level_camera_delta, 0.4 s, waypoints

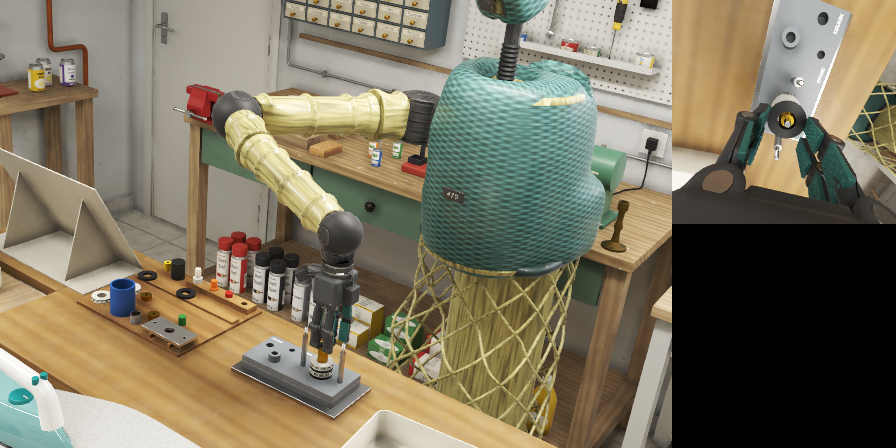R 72 905 1533, 0 100 1, 57 -1 82, 46. Camera 1042, 4 39 92, 100 -9 0

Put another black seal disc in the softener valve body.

R500533500500500500494
